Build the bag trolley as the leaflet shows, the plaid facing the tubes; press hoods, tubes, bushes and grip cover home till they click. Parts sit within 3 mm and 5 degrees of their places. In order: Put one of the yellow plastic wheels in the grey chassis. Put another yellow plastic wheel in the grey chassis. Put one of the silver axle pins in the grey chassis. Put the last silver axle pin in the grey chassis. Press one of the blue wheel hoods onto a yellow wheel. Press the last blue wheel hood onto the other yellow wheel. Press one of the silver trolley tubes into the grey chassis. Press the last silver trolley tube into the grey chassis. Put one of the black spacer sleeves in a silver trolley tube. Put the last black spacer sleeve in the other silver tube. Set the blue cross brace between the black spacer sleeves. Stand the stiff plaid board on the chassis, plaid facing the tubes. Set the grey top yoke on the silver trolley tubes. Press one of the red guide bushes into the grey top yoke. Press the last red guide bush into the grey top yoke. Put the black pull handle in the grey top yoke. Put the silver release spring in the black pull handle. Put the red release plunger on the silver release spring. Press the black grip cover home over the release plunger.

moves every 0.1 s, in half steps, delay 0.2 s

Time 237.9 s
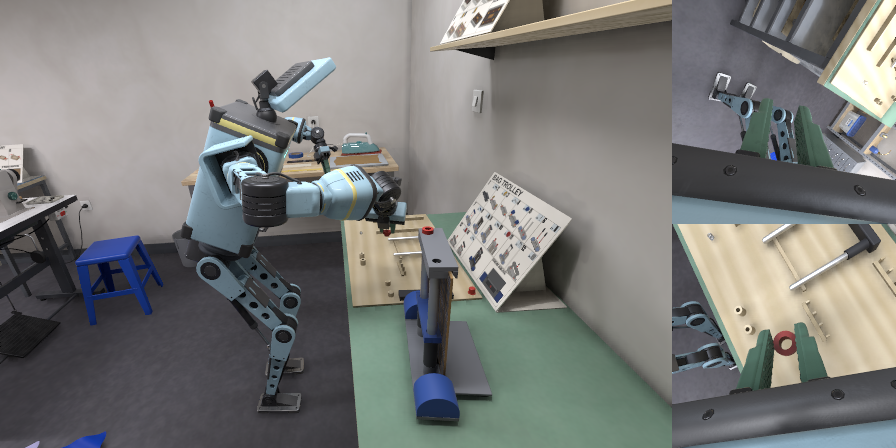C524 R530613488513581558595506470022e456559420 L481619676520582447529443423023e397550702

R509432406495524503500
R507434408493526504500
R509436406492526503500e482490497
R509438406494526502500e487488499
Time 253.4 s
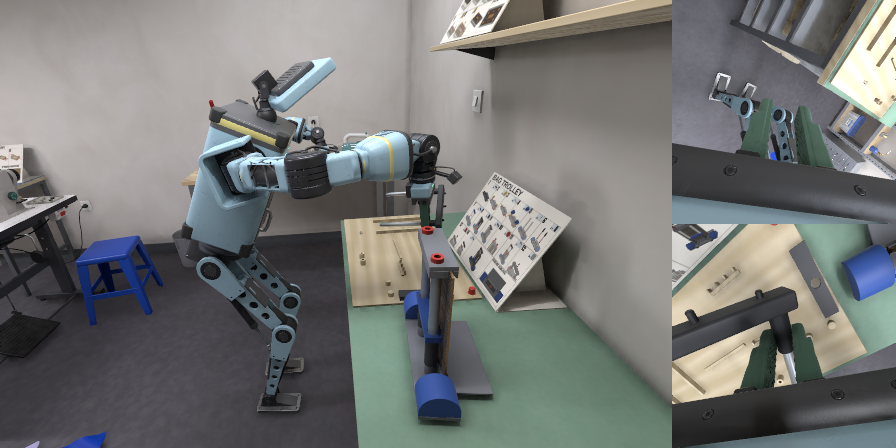C524 R553601469512599504463508408017e478550434 L481619676520582446529443423023e397550702

R479428423492518469500
R478428421487516468500
R478430421484514467500
R479430423482512469500
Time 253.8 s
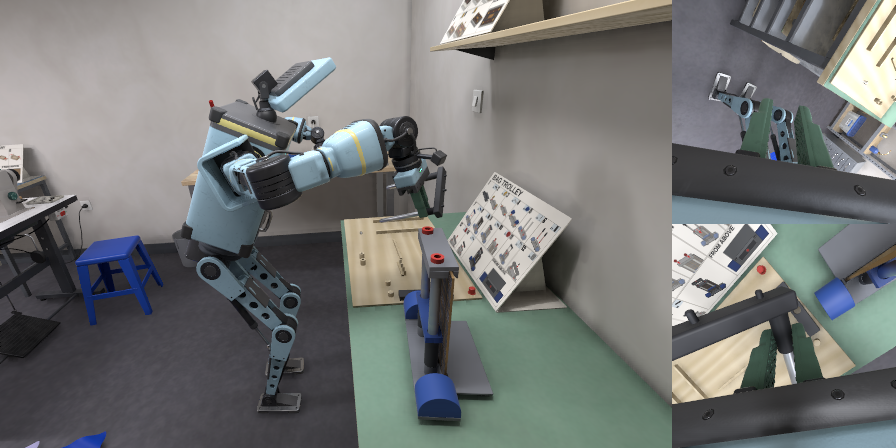C524 R549586452535594497453515413017e461550423 L481619676520582447529443423023e397550702

R479430423478510469500
R479428423473508469500
R479430426473506469500
R479430426471504469500
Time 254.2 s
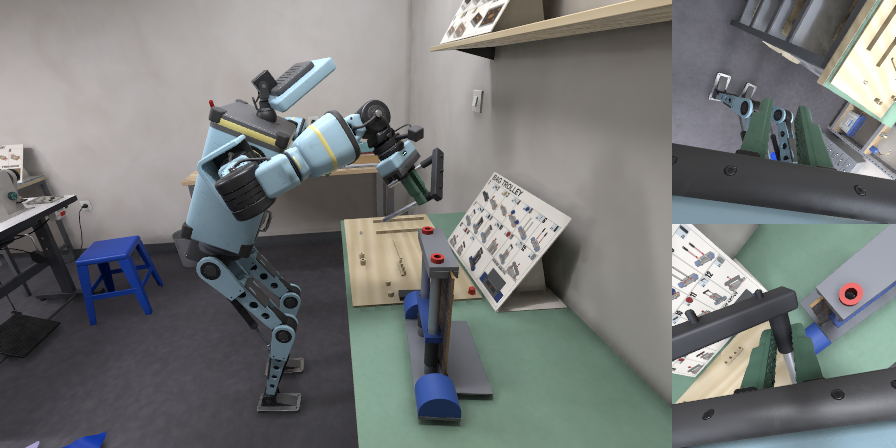C524 R544570434555581481448515416017e448553418 L481619676520582447529443423023e397550702

R478434429468504473500
R480440439471502476500
R486452452477500482500
R490466466483500487500
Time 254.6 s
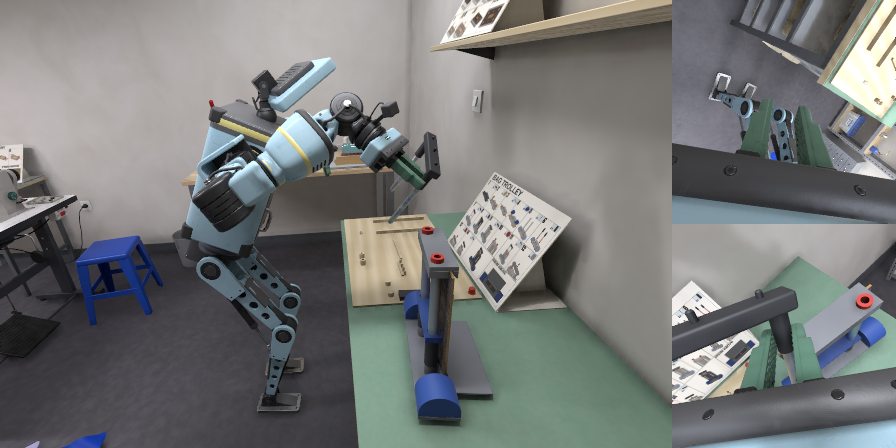C524 R539555418570561462448507415017e437557415 L481619676520582447529443423023e397550702

R493478478487500491500
R496490490
hold
hold
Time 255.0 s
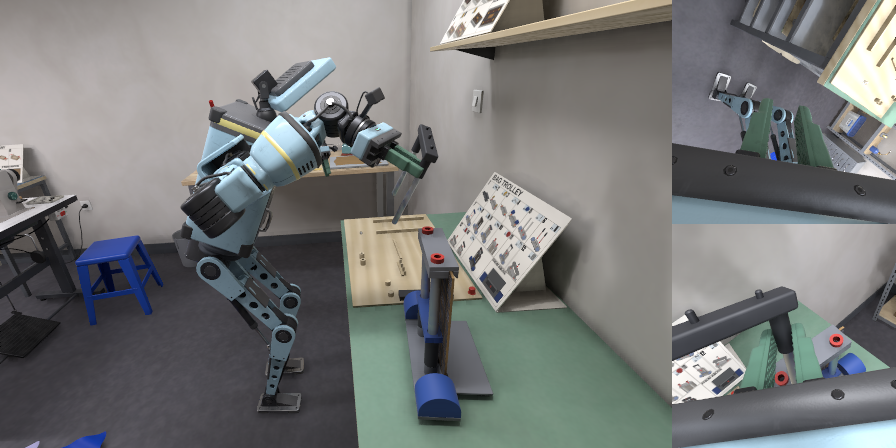C524 R537547410576547454449500414017e432559415 L481619676520582447529443423023e397550702

hold
hold
hold
R501500502
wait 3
R502498492500500496500
R503498479496500490500
R505498463492500484500
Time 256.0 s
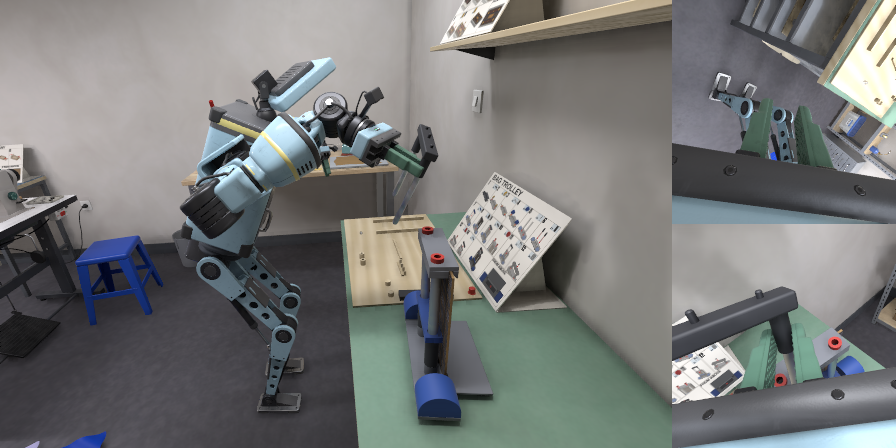C524 R537547410576546454449499414017e432559415 L481619676520582447529443423023e397550702

R508496452486498478500
R508494442484498475500e468528499 Le500498500
R508496438484498472500
R509494440484500472500
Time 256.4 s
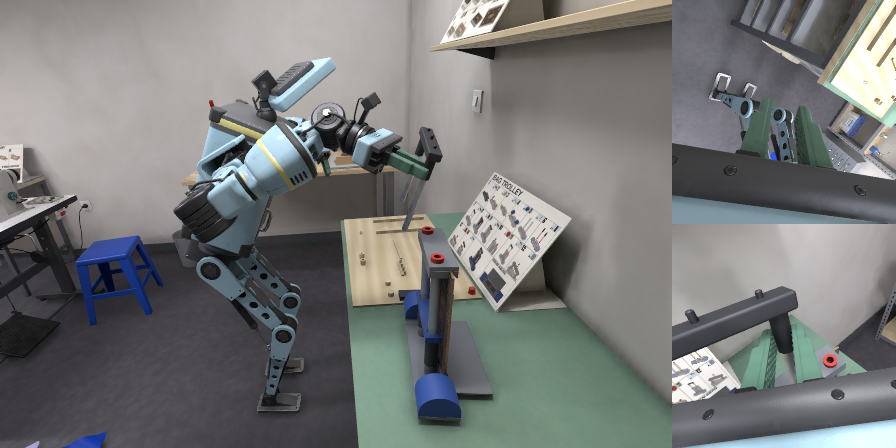C524 R538546403581534452449500414017e427562414 L481619676520582447529443423023e397550702

R509496447487500475500
R505496463490500480500
R502498477492500488500
R500506488
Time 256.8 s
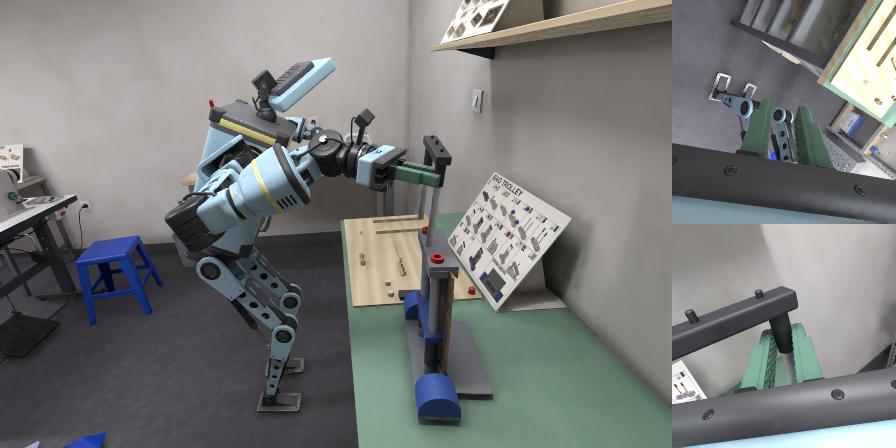C524 R540545390586513450450500414017e422567414 L481619676520582447529443423023e397550702

R500514496
R500516500
R501516502
R500514500
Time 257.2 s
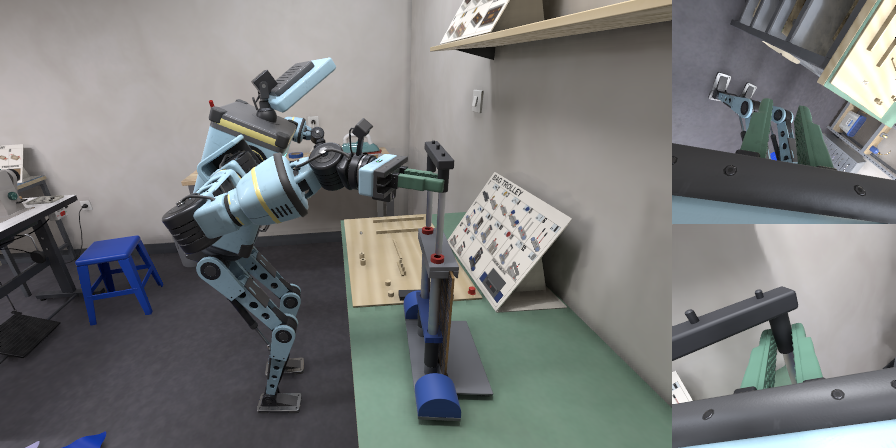C524 R540547387586506450450499414017e420567415 L481619676520582447529443423023e397550702

R500510500
hold
R499502498
R499500498499500498500
